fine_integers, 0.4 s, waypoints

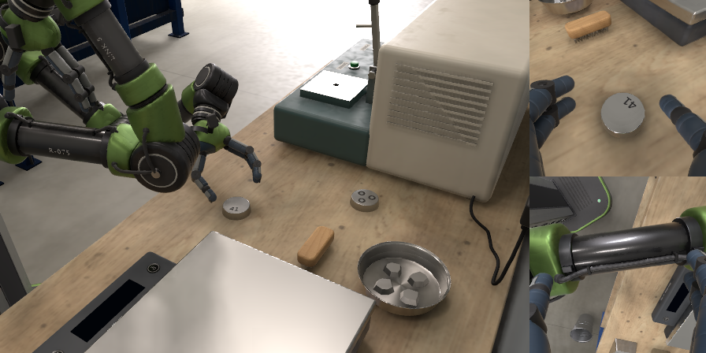R 251 -286 1180, -3 1 -100, 91 -41 -3, 126, tips 0 -75 146, 12 74 147, -12 74 147. L 553 -313 961, 29 -80 -52, -96 -24 -16, 83, tips 0 51 146, 12 -50 147, -12 -50 147. Camera 444 -1104 1541, 17 80 -58, 97 -23 -2
25093,-28607,118004,-26149,-17003,255,12610,0,-7483,14560,1152,7361,14675,-1152,7361,14675,55295,-31345,96075,18143,-15480,11614,8331,0,5078,14561,1151,-4963,14668,-1151,-4963,14668

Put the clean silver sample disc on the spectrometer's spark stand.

25066,-28555,118044,-26148,-17002,257,12610,0,-7483,14560,1151,7360,14675,-1151,7360,14675,55013,-32093,95692,18419,-15474,11354,8388,0,5062,14558,1151,-4998,14666,-1152,-4998,14666
